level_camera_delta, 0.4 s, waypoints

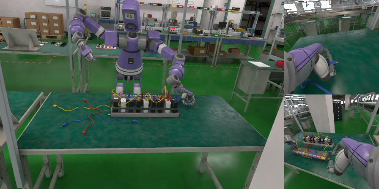R -315 425 1528, 62 77 12, 15 3 -99, 9, tips 17 30 107, 18 64 108, 6 44 74, -10 40 66. L 387 665 1360, 12 88 -46, -97 1 -24, 1, tips 18 -35 106, 21 -57 108, 7 -45 62, -11 -43 55. Base. Camera 692, 3 40 91, 100 -7 0

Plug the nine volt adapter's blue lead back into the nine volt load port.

R500500500500500500499t501500500i500500500m500500499r500500500 L474431489513524494499t501492496i499509495m500500500r500499500 B500500500
